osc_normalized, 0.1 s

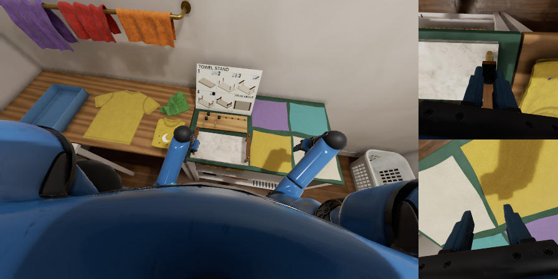R 426 -439 127, 19 -5 -98, 26 96 0, 50. L 371 143 101, 14 -3 -99, 18 98 -1, 19. Base. Head 8 64. Camera 91 8 824, 43 6 -90, 14 -99 0

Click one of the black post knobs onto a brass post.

[0.000, 0.000, 0.000, 0.000, 0.000, 0.000, -0.05, -0.006, -0.002, 0.000, 0.000, 0.000, 0.000, 0.31, 0.000, 0.000, 0.000, 0.000, 0.000]
